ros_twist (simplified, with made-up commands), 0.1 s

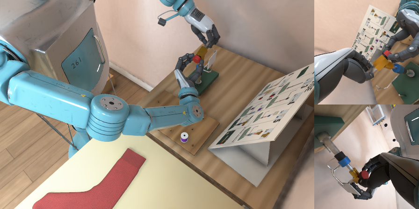R 516 148 959, 35 90 28, -93 37 -1, 25, tips 17 27 124, 25 66 125, 6 67 125. L 545 220 990, 33 21 -92, -87 44 -21, 12, tips 16 -32 124, 25 -59 126, 7 -59 126. Base. Camera 607 -470 1507, -24 56 -79, 95 31 -7

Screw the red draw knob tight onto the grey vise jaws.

right_twist: {linear: {x: 0.000, y: 0.000, z: 0.000}, angular: {x: -0.66, y: -1.76, z: -0.59}}
right_gripper: {position: 0.028}
right_thumb: {thumb_x: 0.000, thumb_y: 0.000, thumb_z: 0.000}
right_index: {index_x: -0.008, index_y: 0.018, index_z: 0.002}
right_middle: {middle_x: 0.000, middle_y: 0.023, middle_z: 0.002}
left_twist: {linear: {x: 0.000, y: 0.000, z: 0.000}, angular: {x: 0.00, y: 0.00, z: 0.00}}
left_gripper: {position: 0.000}
left_thumb: {thumb_x: 0.000, thumb_y: 0.000, thumb_z: 0.000}
left_index: {index_x: 0.000, index_y: 0.000, index_z: 0.000}
left_middle: {middle_x: 0.000, middle_y: 0.000, middle_z: 0.000}
cmd_vel: {linear: {x: 0.000, y: 0.000}, angular: {z: 0.00}}
